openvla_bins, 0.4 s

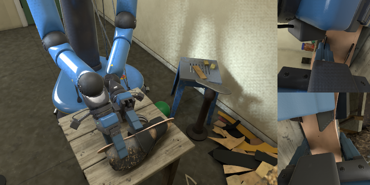R -67 183 643, 34 93 15, 47 -2 -88, 72. L -4 115 667, 47 68 -56, -16 69 70, 2. Camera 1052, 3 -75 -66

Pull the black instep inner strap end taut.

128 128 128 128 128 128 170 121 125 140 128 128 128 1
